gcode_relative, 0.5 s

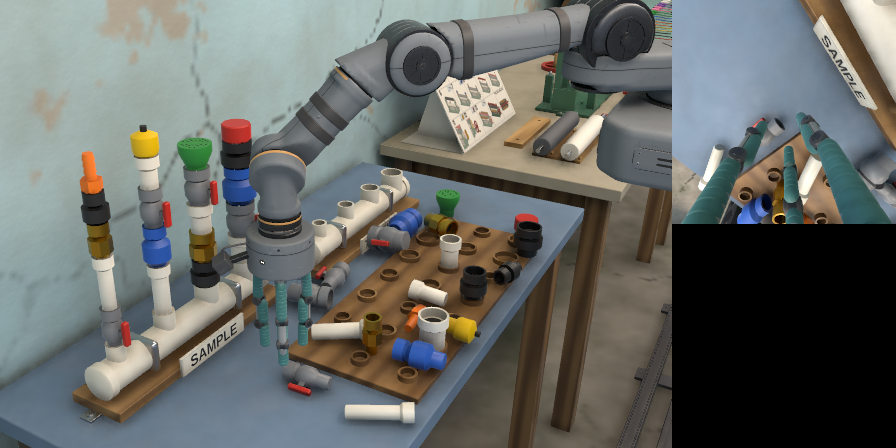R 527 427 821, 0 0 -100, 100 6 0, 53. Base. Camera -55 1245 1504, 46 -78 -43, -86 -51 0

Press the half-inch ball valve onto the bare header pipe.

G91 G1 X1.0 Y3.8 Z-30.5 A0.3 B-0.6 C0.2 S52.9
